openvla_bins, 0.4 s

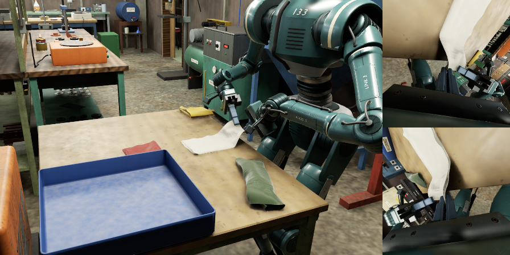R 170 -18 1315, 21 86 -46, 3 46 89, 3. L 203 6 1237, -29 35 89, -49 -85 18, 3. Base. Camera 518, 2 -93 -37

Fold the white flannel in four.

114 118 116 158 167 105 8 114 121 118 132 105 77 8 128 128 128
